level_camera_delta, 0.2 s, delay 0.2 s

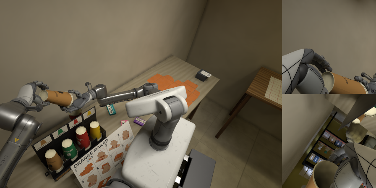R -320 694 642, -48 -72 -51, -42 69 -58, 75, tips 11 6 134, 25 97 135, 7 97 135, -11 96 132. L -366 598 561, 23 78 58, 39 47 -79, 57, tips 13 -15 134, 26 -88 136, 7 -88 136, -11 -44 71. Base. Camera 1164, 9 69 72, 99 -12 0

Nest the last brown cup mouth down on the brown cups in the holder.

R500500500500500500485t499503500i500498500m500498500r499500500 L502503502500500500481t500497500i500507500m500504500r500500500 B500500500
